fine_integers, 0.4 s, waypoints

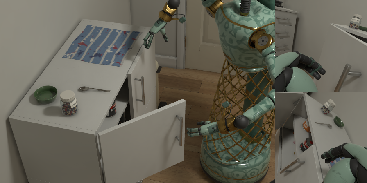R 436 -125 955, 0 0 -100, 100 0 0, 81, tips 13 -10 103, 18 89 104, 3 90 105. L 490 275 789, 19 -85 -50, -98 -21 0, 43, tips 12 -11 104, 18 -67 106, 3 -67 105. Camera 1271 1394 2129, -33 -69 -64, -88 46 -5
43592,-12467,95528,-22182,-22229,47,8060,1259,-1032,10331,1784,8896,10429,338,8961,10529,48967,27502,78883,17801,-14309,10274,4340,1244,-1128,10395,1769,-6728,10550,328,-6728,10531

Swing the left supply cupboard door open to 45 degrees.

43579,-12496,95529,-22171,-22242,34,8060,1258,-1031,10331,1785,8896,10429,337,8960,10529,46153,29980,79984,17783,-14318,10249,4332,1263,-1115,10389,1806,-6728,10510,349,-6705,10522
